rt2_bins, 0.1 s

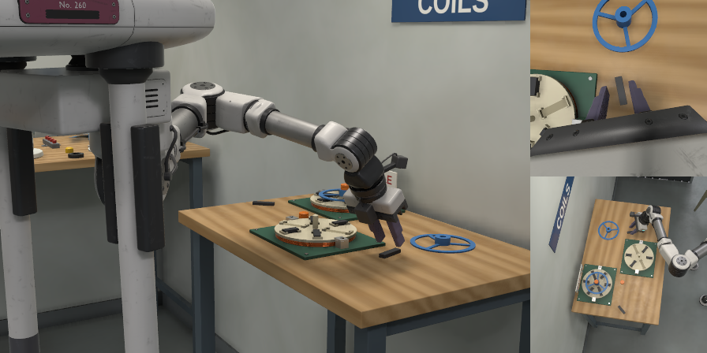R 706 -215 37, 53 -5 -85, -9 -100 1, 36. Base. Camera -518 -915 441, 75 63 -20, 64 -77 0

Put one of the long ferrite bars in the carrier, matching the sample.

0 128 128 125 128 129 128 172 128 128 128
